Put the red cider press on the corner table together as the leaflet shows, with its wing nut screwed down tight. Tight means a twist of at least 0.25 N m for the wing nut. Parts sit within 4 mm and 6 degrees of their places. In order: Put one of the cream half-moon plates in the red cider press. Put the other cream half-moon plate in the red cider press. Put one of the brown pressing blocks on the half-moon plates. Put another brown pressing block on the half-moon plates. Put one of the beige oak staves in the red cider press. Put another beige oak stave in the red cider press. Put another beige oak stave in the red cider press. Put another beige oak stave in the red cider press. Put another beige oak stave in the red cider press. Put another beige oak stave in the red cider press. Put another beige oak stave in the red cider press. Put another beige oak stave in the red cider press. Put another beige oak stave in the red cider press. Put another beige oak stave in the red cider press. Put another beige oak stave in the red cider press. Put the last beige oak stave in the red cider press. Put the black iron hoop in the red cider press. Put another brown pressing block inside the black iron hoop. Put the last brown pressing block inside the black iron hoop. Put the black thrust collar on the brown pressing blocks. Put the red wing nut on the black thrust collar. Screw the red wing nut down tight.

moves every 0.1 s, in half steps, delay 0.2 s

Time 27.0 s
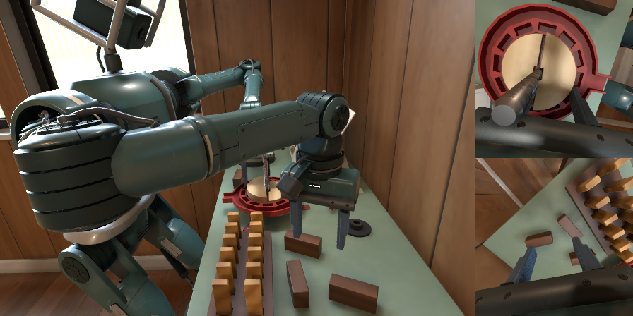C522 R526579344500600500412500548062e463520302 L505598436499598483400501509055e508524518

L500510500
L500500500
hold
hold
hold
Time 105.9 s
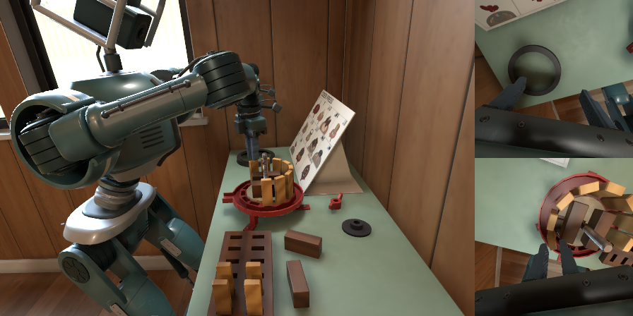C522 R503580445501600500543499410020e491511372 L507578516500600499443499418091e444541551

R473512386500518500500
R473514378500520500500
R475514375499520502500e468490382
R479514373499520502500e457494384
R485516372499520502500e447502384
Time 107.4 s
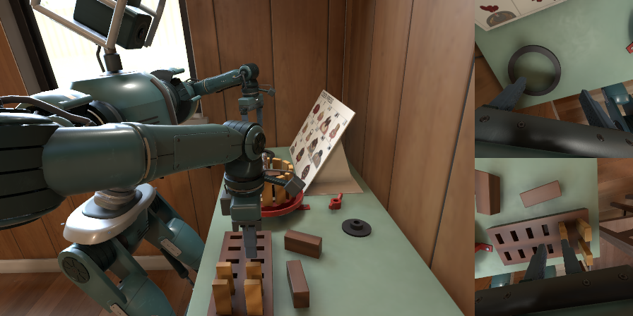C522 R497589351499600501493501400026e450514295 L507578516500600499443499418091e444541551

hold
hold
hold
R502516501
R502530501498500499500
R500530500
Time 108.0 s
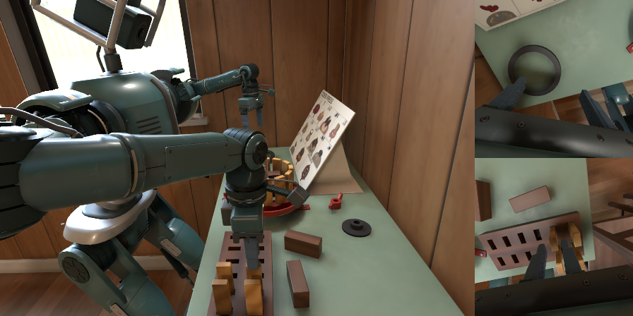C522 R497590347500600500491500400026e447516294 L507578516500600499443499418091e444541551

R500522500500500500474
R500514500
R500508500
hold
hold
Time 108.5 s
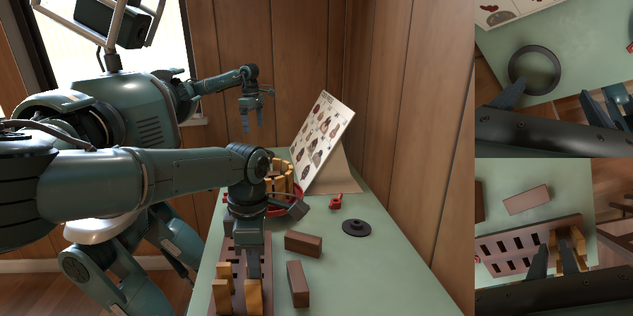C522 R497597348500600500492500400021e449519294 L507578516500600499443499418091e444541551

hold
hold
R500476500
R499450502
R499436504e490472500
R498436513500496500500e495470504
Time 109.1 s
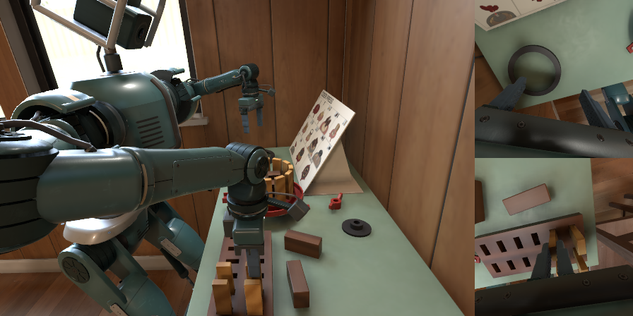C522 R497595348500600500491500400011e449518294 L507578516500600499443499418091e444541551

R495456538500486500500e515474513
R492478567500478500500e542478527
R490490594500470500500e563478542
R488494611500464500500e579480558
R486494617500462500500e582482568
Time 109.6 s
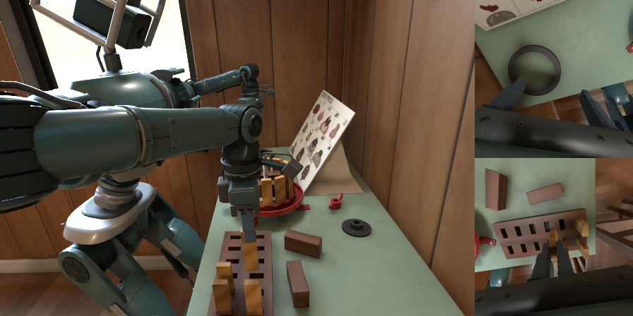C522 R496582354500600500498500400011e451511297 L507578516500600499443500418091e444541551

R485494622502462501500e583484580
R485494622502462501500e577486589
R488494618503462500500e568488594
R488494618503460500500e562496600
R490494618500460500500e556500605
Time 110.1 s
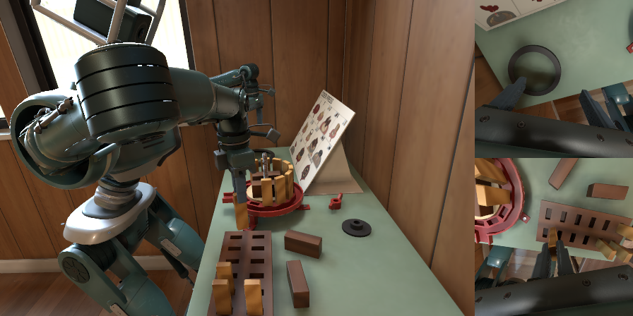C522 R492580385500600499533499405011e474506317 L507578516500600499443500418091e444541551

R496494620500460500500e548504609
R502494619502462501500e538508610
R515494611503464500500
R527496600503466500500
R529502577500472500500
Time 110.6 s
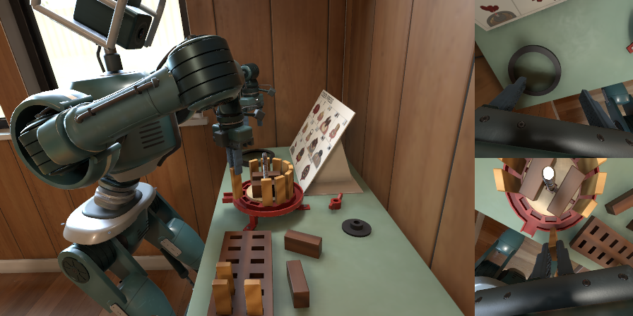C522 R490579418500600500566500425011e488506348 L507577516500600499443500418091e444541551

R525508554500480500500
R516516529501490498500
R506522509501496498500
R503516500
hold
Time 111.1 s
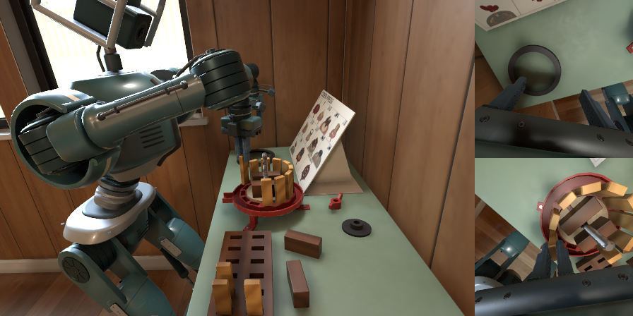C522 R495579440499600500583501444011e491511366 L507578516500600499443500418091e444541551

hold
R500500500
hold
R499502502
R500506503501502498500
R502508501
R500510500
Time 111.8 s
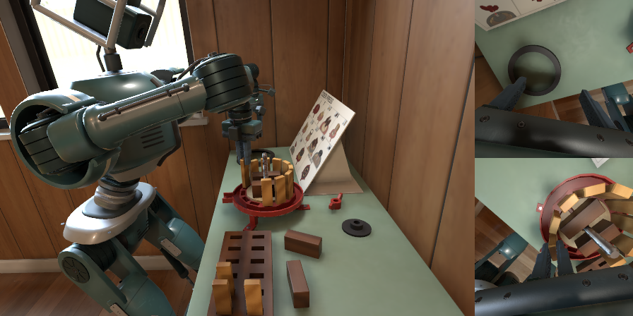C522 R496582441500600500583500445011e492512366 L507578516500600499443499418091e444541551

R500510500
R500510500
R500510500
R500510500
R500510500
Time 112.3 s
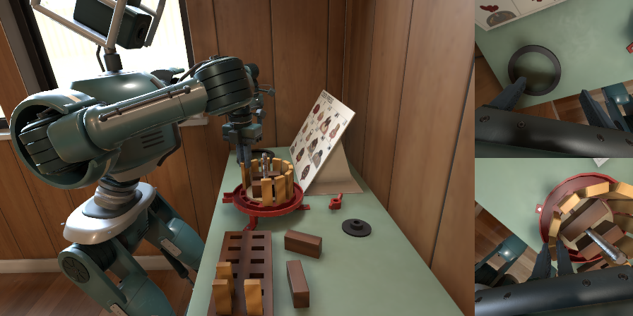C522 R496585441500600501583500444011e492513366 L507578516500600499443499418091e444541551

R500510500
hold
R500502500
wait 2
R500502500500500500510
R500502500500500500509
